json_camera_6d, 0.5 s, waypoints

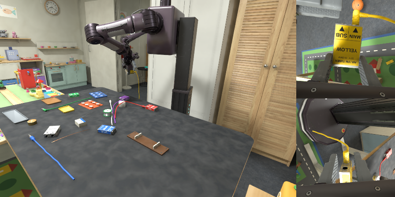R -123 -275 1463, 39 90 -22, 51 -41 -76, 28. L -180 -237 1399, -15 43 89, 45 83 -33, 44. Base. Camera 402, 3 -94 -33
{"right": {"position": [-0.123, -0.275, 1.463], "rotation": [0.770, -0.185, 0.611, 0.506, -0.405, -0.761], "gripper": 0.028}, "left": {"position": [-0.180, -0.237, 1.399], "rotation": [0.882, -0.352, 0.315, 0.449, 0.831, -0.329], "gripper": 0.044}, "base": [0.000, 0.000, 0.000]}

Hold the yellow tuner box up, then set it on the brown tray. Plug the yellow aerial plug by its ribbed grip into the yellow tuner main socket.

{"right": {"position": [-0.123, -0.275, 1.463], "rotation": [0.769, -0.185, 0.612, 0.509, -0.404, -0.761], "gripper": 0.028}, "left": {"position": [-0.179, -0.237, 1.400], "rotation": [0.882, -0.352, 0.314, 0.449, 0.831, -0.328], "gripper": 0.035}, "base": [0.000, 0.000, -0.001]}
